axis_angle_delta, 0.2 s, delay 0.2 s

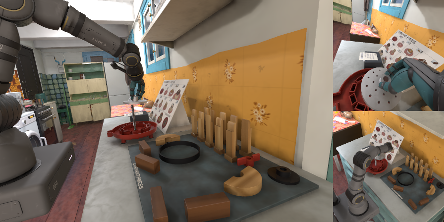R 441 262 206, -29 31 -91, 71 70 1, 19, tips 15 24 104, 16 56 105, 2 55 105. Base. Camera 353 -484 282, 29 93 -20, 95 -31 -8

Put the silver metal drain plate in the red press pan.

position: -1.3 4.8 -0.6; rotation: 0.01 -1.00 -0.01 0.2; gripper: 0.4; thumb: 0.2 2.6 -1.1; index: 0.0 -1.9 -0.7; middle: 0.1 -0.9 -0.4
base: 0.0 0.0 0.0
